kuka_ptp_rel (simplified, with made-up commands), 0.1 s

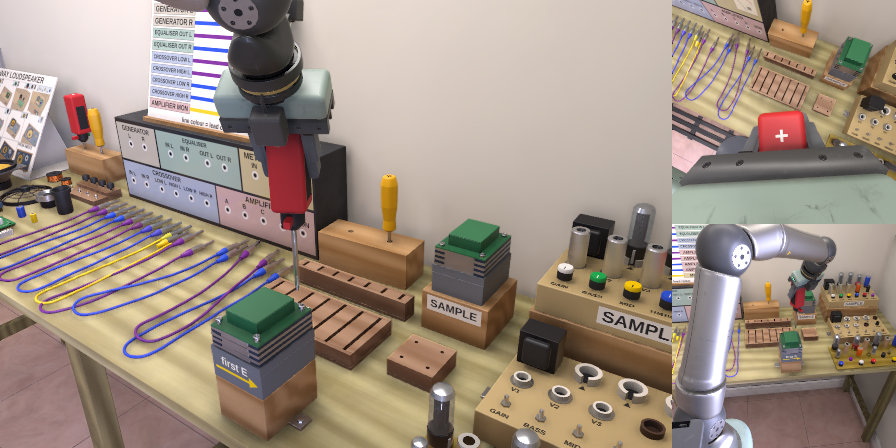R joints 39 17 -8 94 35 65 -89, 487 -300 328, 44 24 -87, 47 -88 0, 42. Torso joints 514. Camera 22 -727 539, 72 56 -41, 61 -79 -3

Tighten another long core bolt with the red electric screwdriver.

PTP_REL {A1 0.20, A2 0.34, A3 0.02, A4 0.20, A5 0.22, A6 -0.34, A7 -0.51}
GRIP(31.7)
